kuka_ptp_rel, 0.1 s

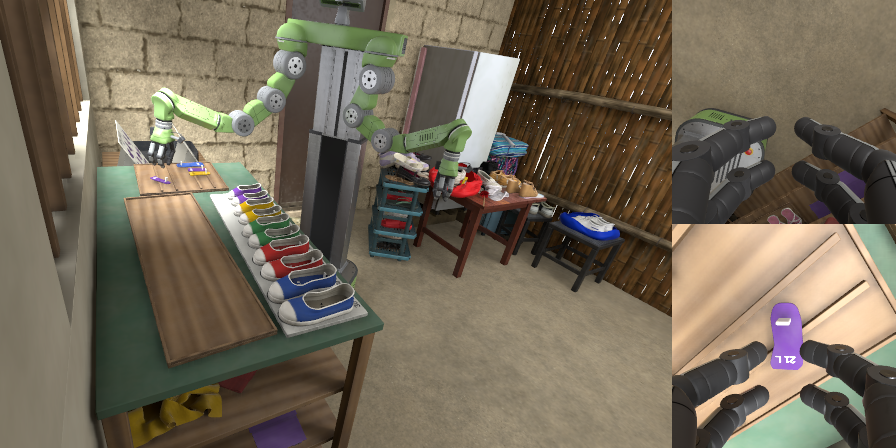R joints 36 27 13 72 124 135 80, 499 -532 877, 3 -14 -99, 98 20 0, 23, tips 19 -19 146, 18 19 146, -18 20 146, -18 -20 146. L joints 72 -22 77 62 111 158 -126, 200 563 931, 0 1 -100, 96 27 0, 12, tips 18 15 147, 18 -14 147, -18 -14 147, -18 14 147. Torso joints 713. Base. Camera 1630 598 1420, -86 -27 -44, -36 92 13

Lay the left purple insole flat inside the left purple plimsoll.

R: PTP_REL {A1 0.23, A2 -3.00, A3 -0.99, A4 4.63, A5 4.37, A6 -5.60, A7 3.63}
R: GRIP(22.4)
L: PTP_REL {A1 0.03, A2 -0.05, A3 0.07, A4 0.00, A5 -0.01, A6 0.03, A7 -0.05}
L: GRIP(12.8)
